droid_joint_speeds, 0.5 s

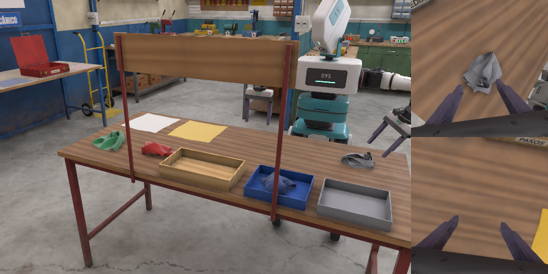R joints 95 59 -83 107 96 -100 51, 434 -286 953, 0 0 -100, -4 -100 0, 102. L joints 89 73 -90 104 114 -77 -11, 418 280 896, -3 -45 -89, -62 -69 37, 81. Torso joints 313. Base. Camera 1971 86 1523, -85 -36 -39, -39 92 0

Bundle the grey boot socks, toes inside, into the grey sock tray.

[0.00, 0.00, 0.00, 0.00, 0.00, 0.00, 0.00, 0.21, 0.00, -0.12, 0.05, 0.05, -0.13, -0.09, -0.41, 0.21, 0.000, 0.000, 0.000, 0.000]
